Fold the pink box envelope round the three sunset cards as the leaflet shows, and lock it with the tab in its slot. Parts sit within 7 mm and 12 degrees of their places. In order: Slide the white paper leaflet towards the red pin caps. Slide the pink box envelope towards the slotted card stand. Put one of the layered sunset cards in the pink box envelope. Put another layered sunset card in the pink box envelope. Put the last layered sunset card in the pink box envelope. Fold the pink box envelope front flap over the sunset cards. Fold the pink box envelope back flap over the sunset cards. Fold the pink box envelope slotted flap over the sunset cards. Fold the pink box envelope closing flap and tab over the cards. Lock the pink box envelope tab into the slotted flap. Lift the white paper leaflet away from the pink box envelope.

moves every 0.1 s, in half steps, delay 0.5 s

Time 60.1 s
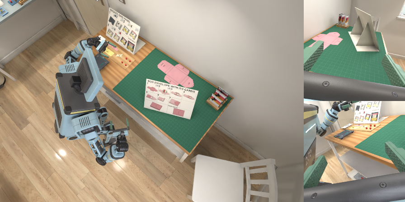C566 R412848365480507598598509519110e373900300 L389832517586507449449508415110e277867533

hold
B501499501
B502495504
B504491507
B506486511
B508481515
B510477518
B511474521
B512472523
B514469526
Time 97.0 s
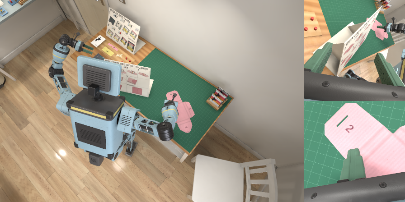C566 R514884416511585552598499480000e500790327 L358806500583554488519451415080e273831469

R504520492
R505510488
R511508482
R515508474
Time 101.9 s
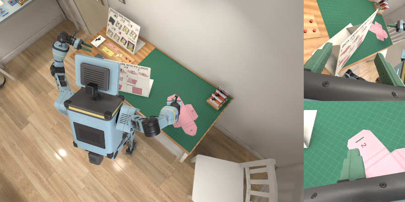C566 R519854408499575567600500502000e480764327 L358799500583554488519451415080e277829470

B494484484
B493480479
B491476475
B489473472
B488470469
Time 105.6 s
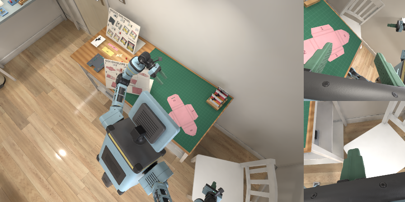C566 R584854246539574554582500442000e505764201 L509799415560554441465451420080e430829438

B504474475
B504478478
B503482482
B502487487
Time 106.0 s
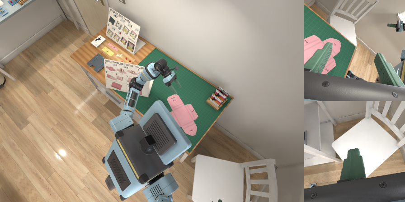C566 R589854219544574550575500434000e505764184 L532799396553554435456451424080e455829428

B501492492
B501496496
hold
hold
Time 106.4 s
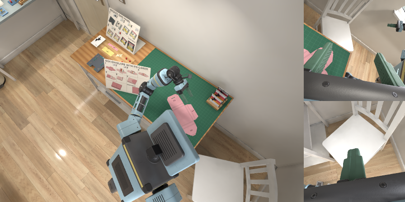C566 R591854200548574547570500428000e504764172 L547799380548554431451451428080e472829419

hold
hold
hold
hold
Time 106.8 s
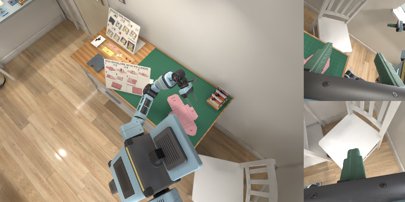C566 R591854195549574546568500427000e504764169 L551799376547554430449451429080e475829416

hold
R502500501
R505500503501500498500
R511502505503502495500
R518502508506502492500
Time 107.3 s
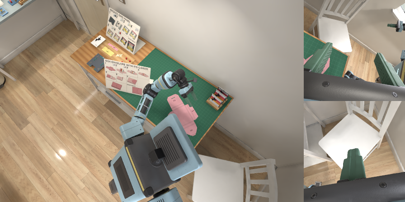C566 R591854195549575545568500427000e504764169 L551799376547554430449451429080e475829417

R524502511507502490500
R530502512508504488500e508526473
R535502516508506486500e512532470
R540504518509506484500e512542464
R541506521509508484500e516552461
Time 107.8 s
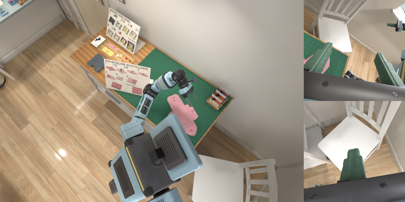C566 R593854196552572547568499426000e505766166 L551799376547554430449451429080e475829417

R544506524510508487500e518558460
R543508531510508487500e523564460
R543512535509510489500
R541514541508510493500
